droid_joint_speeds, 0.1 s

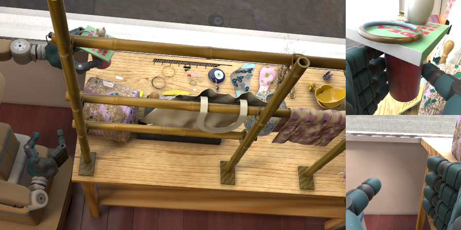R joints -4 -9 49 76 -86 -46, 217 107 734, -9 99 -7, 100 9 3, 77, tips 0 -54 180, 43 49 183, 14 49 183, -14 49 183, -43 49 183. L joints -45 7 132 103 5 -1, 363 368 1034, 97 22 -4, 23 -97 4, 58, tips 0 44 180, 43 -40 183, 14 -40 183, -14 -40 183, -43 -40 183. Torso joints 610. Camera 646 -526 2448, 3 44 -90, 98 15 11

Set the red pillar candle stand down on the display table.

[0.00, 0.00, 0.00, 0.00, 0.00, 0.00, 0.51, 0.000, 0.000, 0.000, 0.000, 0.000, 0.000, 0.000, 0.000, 0.000, 0.000, 0.000, 0.000, 0.000, 0.000, 0.000, 0.33, 0.31, -0.40, 0.03, 0.38, 0.15, 0.72, 0.000, 0.000, 0.000, 0.000, 0.000, 0.000, 0.000, 0.000, 0.000, 0.000, 0.000, 0.000, 0.000, 0.000, 0.000, 0.000]
